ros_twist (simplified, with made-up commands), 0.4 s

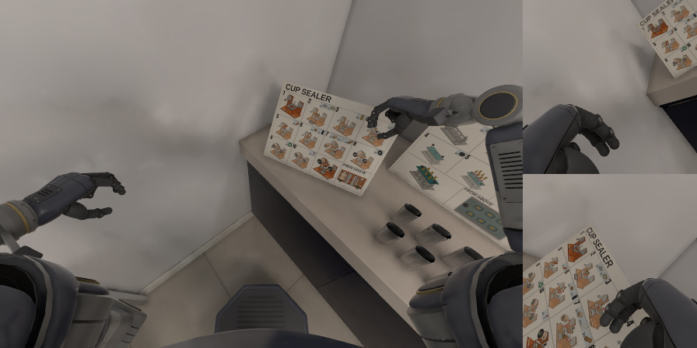R 527 -327 415, 18 20 -96, 91 33 23, 24, tips 15 28 123, 23 67 125, 6 67 125, -10 40 65, -22 39 59. L 322 349 383, 32 -12 -94, -88 32 -34, 34, tips 14 -22 125, 23 -71 125, 6 -71 126, -10 -40 66, -22 -39 60. Base. Head 0 54. Camera 105 -1 791, 58 0 -81, 0 -100 0

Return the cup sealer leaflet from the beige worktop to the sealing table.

right_twist: {linear: {x: 0.143, y: 0.033, z: 0.043}, angular: {x: -0.07, y: 0.33, z: -0.62}}
right_gripper: {position: 0.030}
right_thumb: {thumb_x: 0.000, thumb_y: -0.008, thumb_z: 0.002}
right_index: {index_x: 0.001, index_y: 0.006, index_z: 0.001}
right_middle: {middle_x: 0.000, middle_y: 0.005, middle_z: 0.001}
right_ring: {ring_x: 0.000, ring_y: 0.000, ring_z: 0.005}
right_little: {little_x: 0.000, little_y: 0.000, little_z: 0.002}
left_twist: {linear: {x: 0.000, y: 0.000, z: 0.000}, angular: {x: 0.00, y: 0.00, z: 0.00}}
left_gripper: {position: 0.034}
left_thumb: {thumb_x: 0.000, thumb_y: 0.000, thumb_z: 0.000}
left_index: {index_x: 0.000, index_y: 0.000, index_z: 0.000}
left_middle: {middle_x: 0.000, middle_y: 0.000, middle_z: 0.000}
left_ring: {ring_x: 0.000, ring_y: 0.000, ring_z: 0.000}
left_little: {little_x: 0.000, little_y: 0.000, little_z: 0.000}
cmd_vel: {linear: {x: 0.000, y: 0.000}, angular: {z: 0.000}}
head: {pan: 0.00, tilt: 0.00}
